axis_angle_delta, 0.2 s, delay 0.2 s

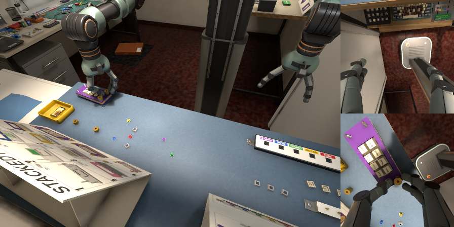R 378 -356 47, 0 0 -100, -87 50 0, 19, tips 0 -18 146, 12 17 147, -12 18 147. L 173 263 62, -1 -1 -100, -13 -99 1, 126, tips 0 75 145, 12 -74 147, -12 -74 147. Base. Camera 749 74 471, -61 -27 -75, -37 93 -3

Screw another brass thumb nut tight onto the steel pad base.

right position: 0.0 0.0 0.0; gripper: 0.7; thumb: 0.0 0.5 0.0; index: 0.0 -0.4 0.0; middle: 0.0 -0.9 0.0
left position: 0.0 0.0 0.0
base: 0.0 0.0 0.0
